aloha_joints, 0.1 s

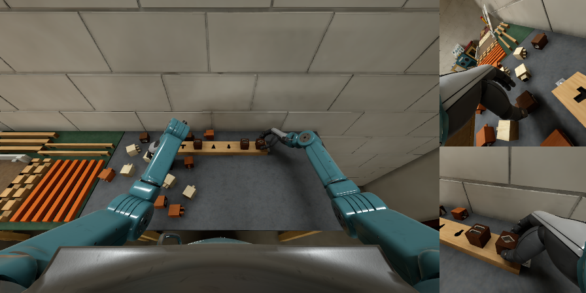R joints 30 22 -15 61 66 -47 -2, 574 -216 60, 1 62 -78, 100 -1 1, 34, tips 15 21 124, 21 70 125, 4 70 125. L joints 29 0 -19 79 -30 -112 96, 474 250 80, 0 0 -100, -1 -100 0, 60, tips 15 -10 125, 21 -84 126, 4 -84 125. Torso joints 432. Base. Camera 107 0 641, 61 0 -79, 0 -100 0
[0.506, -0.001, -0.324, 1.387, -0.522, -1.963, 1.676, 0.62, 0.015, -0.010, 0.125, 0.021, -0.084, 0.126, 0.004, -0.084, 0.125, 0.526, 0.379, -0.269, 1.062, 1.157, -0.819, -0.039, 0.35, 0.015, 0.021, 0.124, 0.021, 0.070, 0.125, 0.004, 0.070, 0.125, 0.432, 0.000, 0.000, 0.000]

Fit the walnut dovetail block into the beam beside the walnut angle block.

[0.507, -0.002, -0.324, 1.384, -0.522, -1.963, 1.677, 0.62, 0.015, -0.009, 0.125, 0.021, -0.084, 0.126, 0.004, -0.084, 0.125, 0.530, 0.373, -0.268, 1.044, 1.164, -0.813, -0.055, 0.20, 0.017, 0.048, 0.116, 0.020, 0.053, 0.120, 0.004, 0.060, 0.122, 0.432, 0.000, 0.000, 0.000]
